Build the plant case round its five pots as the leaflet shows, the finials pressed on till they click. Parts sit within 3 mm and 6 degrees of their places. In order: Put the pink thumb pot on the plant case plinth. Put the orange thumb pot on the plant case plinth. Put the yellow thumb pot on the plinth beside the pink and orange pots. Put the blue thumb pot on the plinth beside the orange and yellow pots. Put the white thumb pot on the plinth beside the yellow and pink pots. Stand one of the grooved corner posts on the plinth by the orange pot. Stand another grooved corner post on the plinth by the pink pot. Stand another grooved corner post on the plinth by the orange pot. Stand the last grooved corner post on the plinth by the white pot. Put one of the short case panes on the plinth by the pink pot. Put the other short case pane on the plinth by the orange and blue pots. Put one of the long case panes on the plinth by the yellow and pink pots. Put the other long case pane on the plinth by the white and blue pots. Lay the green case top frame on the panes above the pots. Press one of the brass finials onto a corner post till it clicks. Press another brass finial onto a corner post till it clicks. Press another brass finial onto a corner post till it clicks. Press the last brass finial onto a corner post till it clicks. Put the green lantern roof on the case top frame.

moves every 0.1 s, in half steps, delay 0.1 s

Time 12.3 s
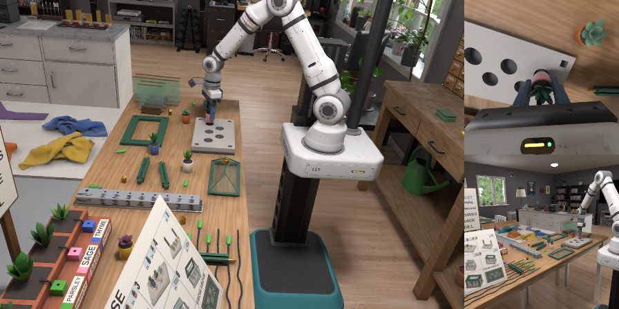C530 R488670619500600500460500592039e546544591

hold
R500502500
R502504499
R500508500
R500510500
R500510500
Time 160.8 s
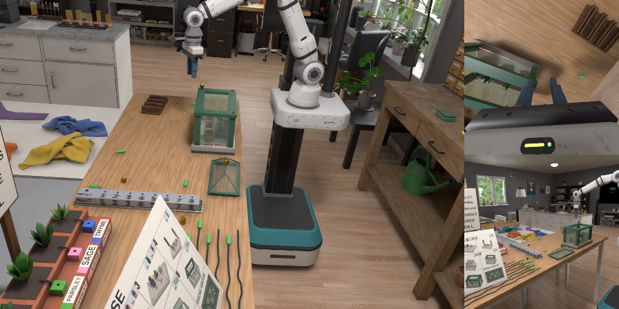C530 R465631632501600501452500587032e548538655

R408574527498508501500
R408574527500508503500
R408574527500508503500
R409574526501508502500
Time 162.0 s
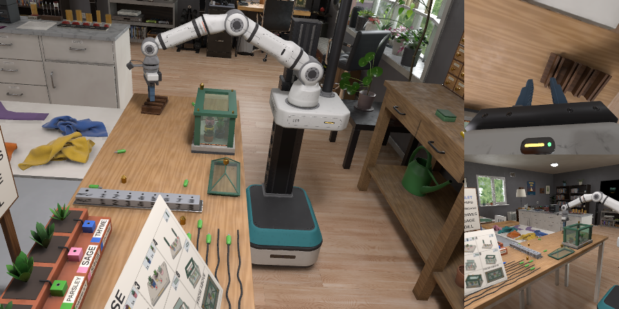C530 R421666646500600500464500593032e508577657

hold
B503500500
B507500500
B513500500
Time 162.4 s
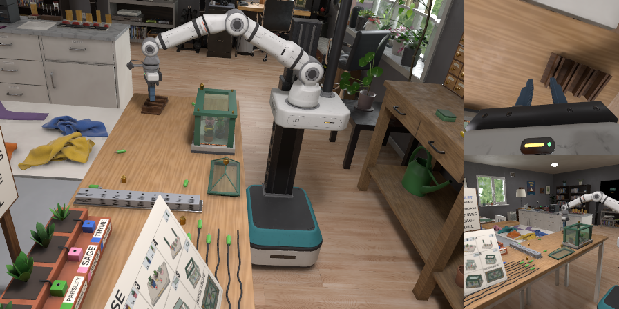C530 R421666645500600500464500593032e508577657

B518500500
B523500500
B529500500
B534500500
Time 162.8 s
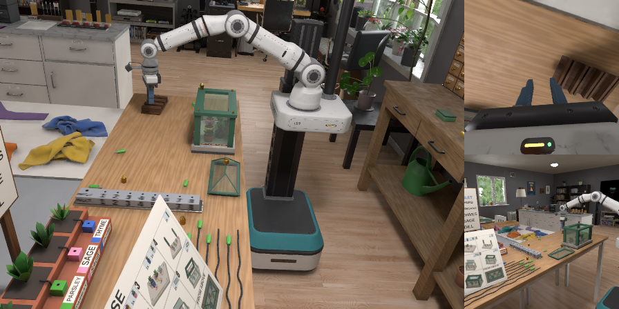C530 R421666636500600500464500593032e509577650

B538500500
B542500500
B546500500
B550500500
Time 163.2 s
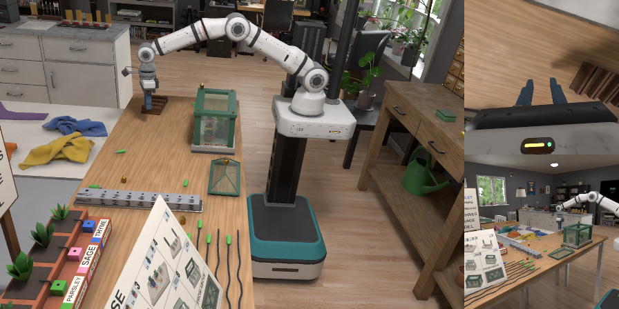C530 R422666620500600500464500593032e509577634

B553500499
B556500499
B558500499
B559500499
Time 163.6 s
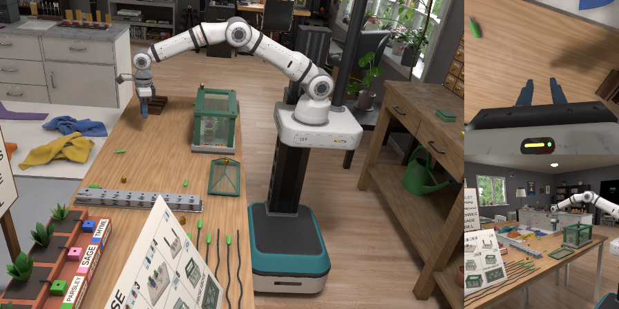C530 R422666600500600500464500593032e509577612

B560500499
B560500499
B560500499
B560500499
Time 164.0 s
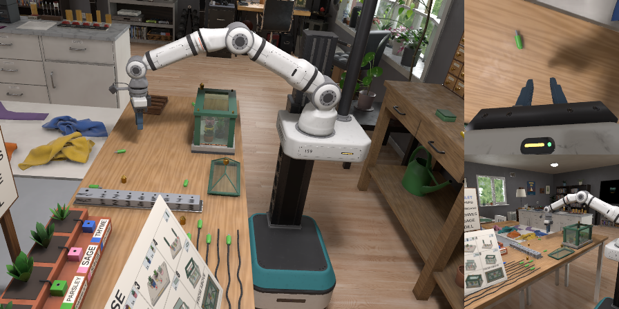C530 R423666575500600500464500593032e510577586

B560500499
B558500499
B555500499
B553499499
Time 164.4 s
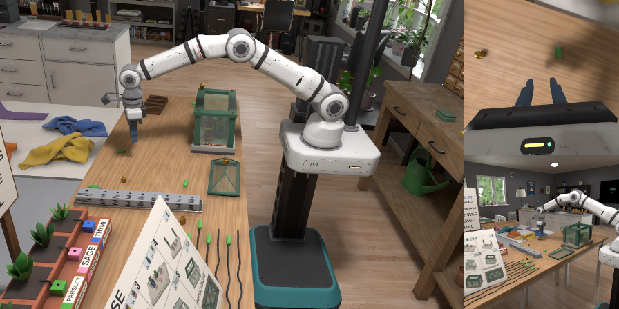C530 R423666546500600500464500593032e511577561

B550499499
B546499499
B543499499
B539499499
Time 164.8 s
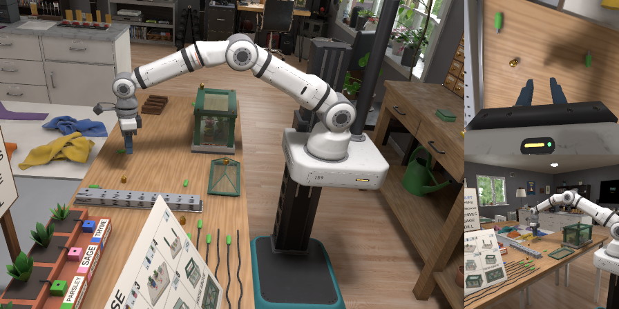C530 R424666528500600500464500593032e511577540

B534499500
B529499501
B524499501
B519499501
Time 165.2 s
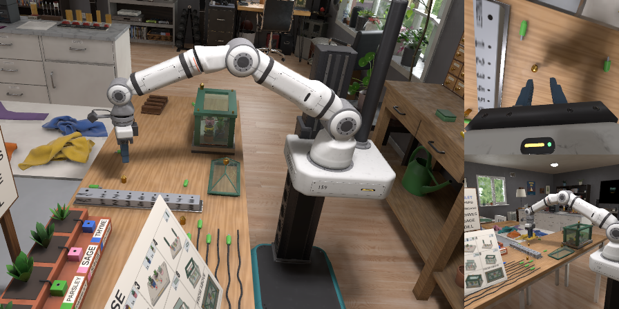C530 R424666513500600500464500593032e511577526

B513499501
B507499501
hold
hold
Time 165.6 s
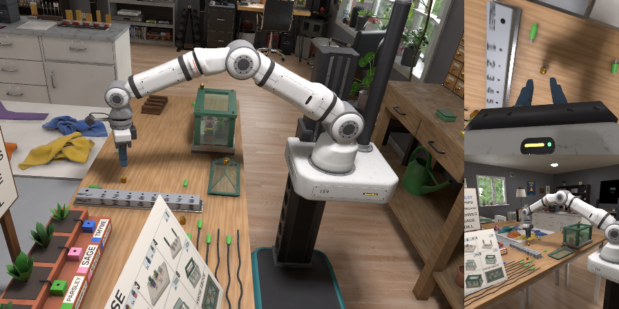C530 R424666508500600500464500593032e511577520

hold
R501512502 B500500500
R501524504
R501530504
R501526504
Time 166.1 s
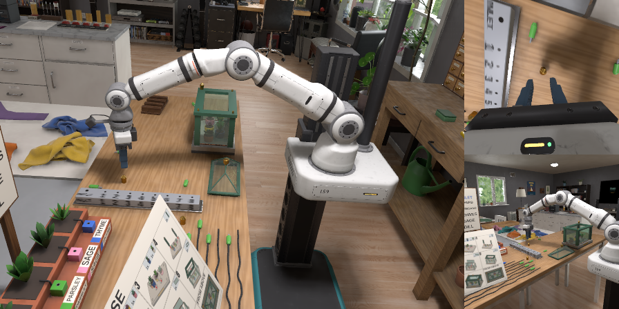C530 R424668509500600500464500593032e511578520

R501516502
hold
hold
hold
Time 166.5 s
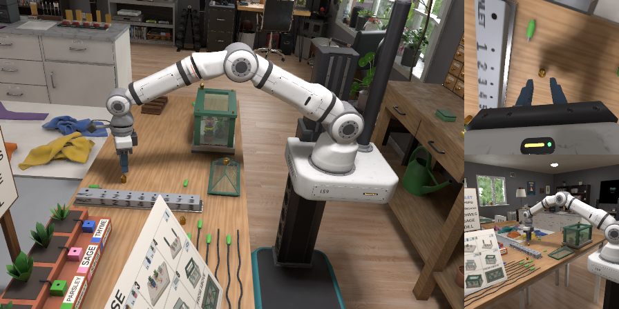C530 R424672509500600500464500593032e510579520

R497518500
R494538499
R494552499
R496550501
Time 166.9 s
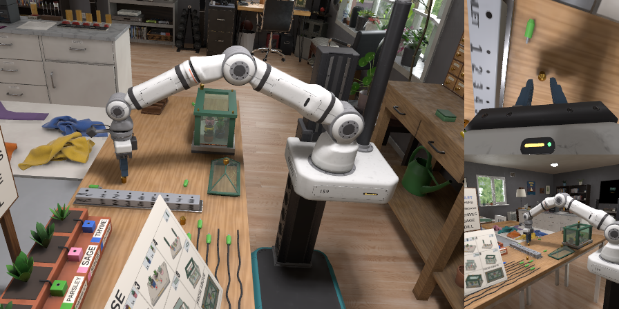C530 R423677509500600500464500593032e509582520

R500534500
R500516500500498500476
hold
R500500500500500500500
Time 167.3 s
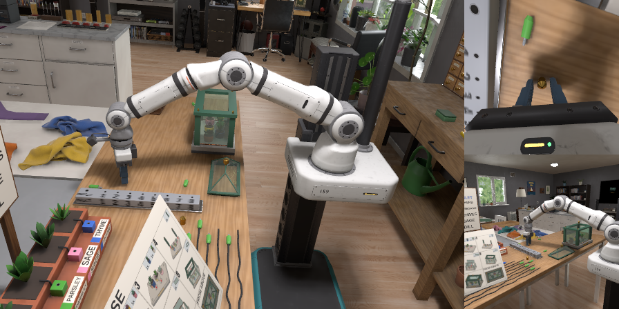C530 R423683509500600500464500593032e507586520

hold
hold
hold
R500496500
R501476502
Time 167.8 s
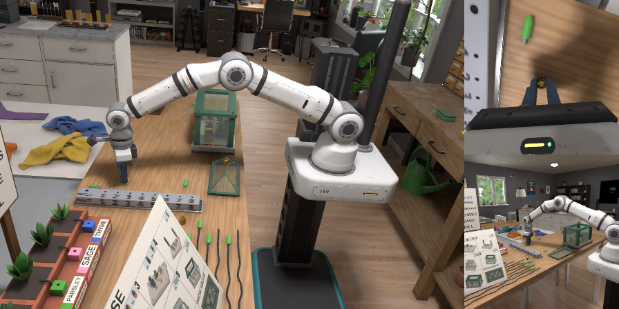C530 R423683509500600500464500593017e507586520

R504452505
R515430516
R530418533500502500500
R550418555
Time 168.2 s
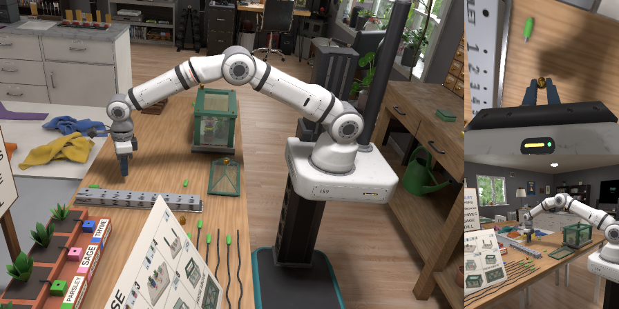C530 R424675511500600500464500593017e510580521

R565426572502504499500
R571432577
R571432577500504497500
R572432578
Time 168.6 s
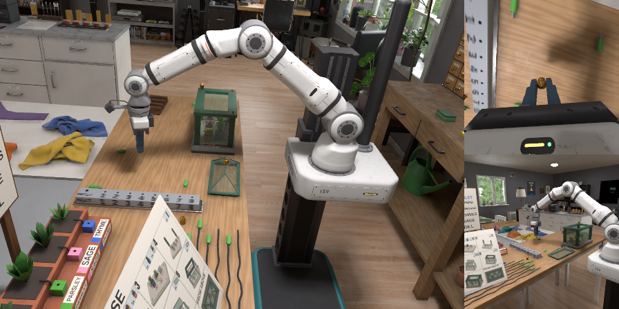C530 R436659524499600500466500594017e521561527

R573432580500504500500
R572432578
R572432578502502499500
R571432579500504497500
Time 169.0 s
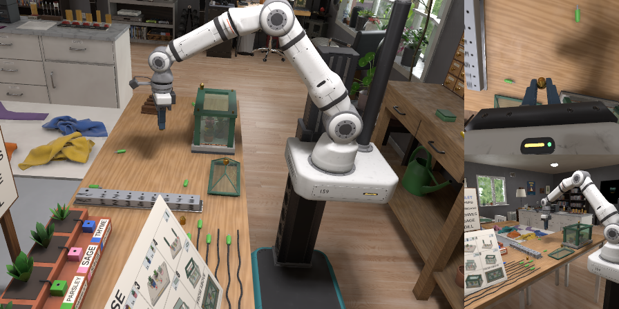C530 R450646539499600500468500595017e536546535

R571434579500504497500
R576446583
R577462585502502499500
R568488576502504499500
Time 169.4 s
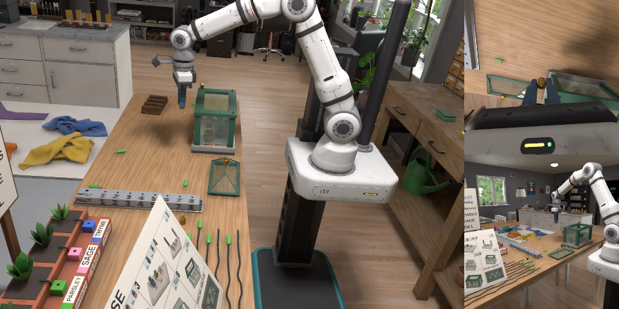C530 R467631557500600500470500595017e551537540

R554512562
R535534539
R516540518
R504528505
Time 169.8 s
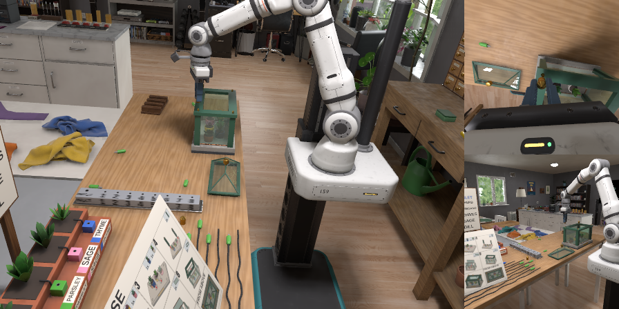C530 R478631570500600500472500596017e558534544

R500510500
hold
hold
hold
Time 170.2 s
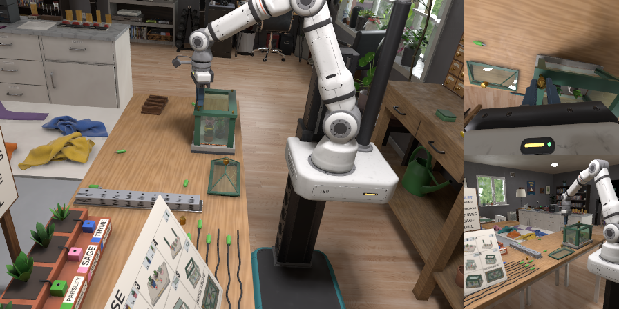C530 R480636571500600500472500596017e557534544

R496502498
R495504496
R495506496
R497508500
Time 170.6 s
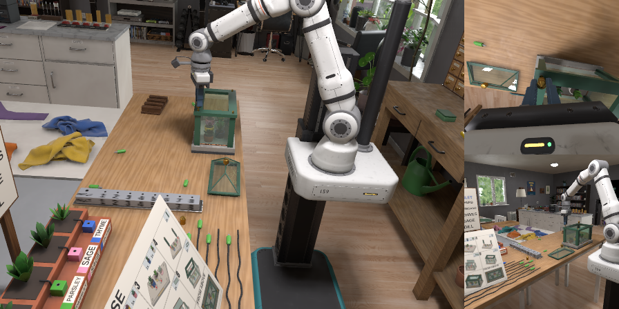C530 R479637571500600500472500596017e557535544

R500510500
R500512500
R500510500
R500510500
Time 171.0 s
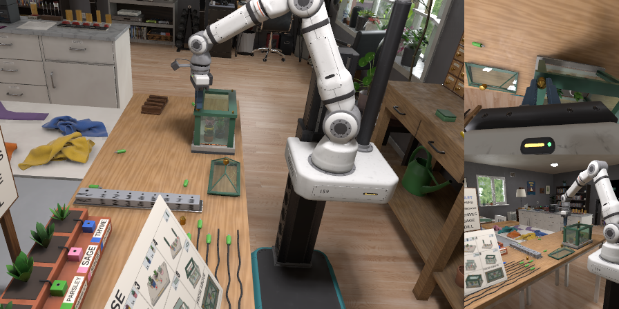C530 R479639571500600500472500596017e556535545

R500510500
R500510500
R502510499
hold
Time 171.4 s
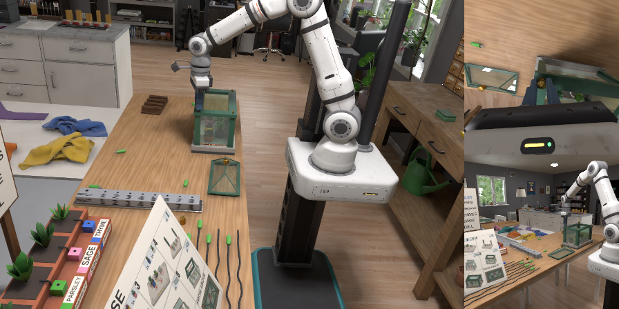C530 R479640571500600500472500596017e555536545

hold
R500504500
R500502500499500498510
hold
hold
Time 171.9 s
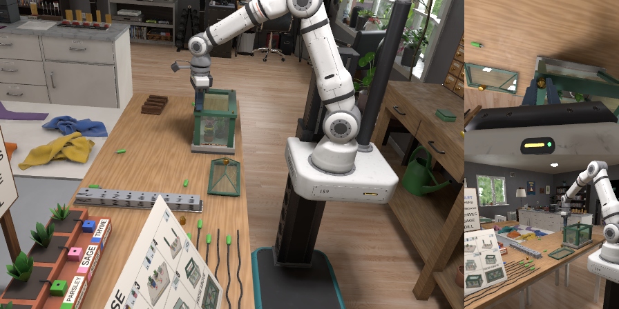C530 R479640571501600500472500596018e555536545

hold
R500494500
R499474498
R500452493500500500505
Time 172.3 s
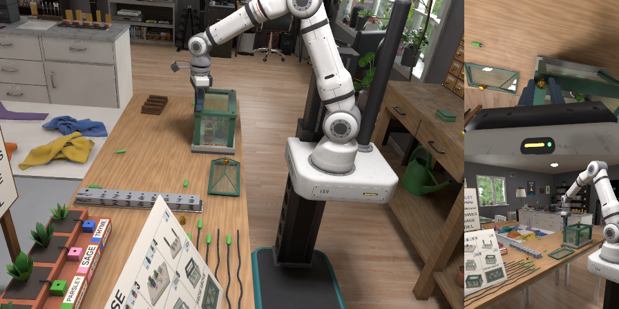C530 R479640571501600500472500596027e555536545

R501444472
R500450444
R499474410500498500500
R500498384
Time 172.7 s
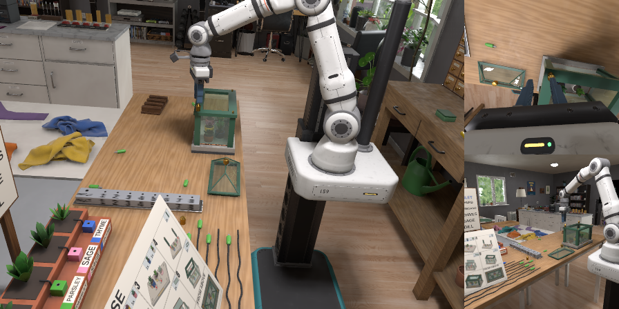C530 R479629563501600500472500596032e560533541

R499520373500498500500
R499534373500496500500
R498544376
R500548377497498500500
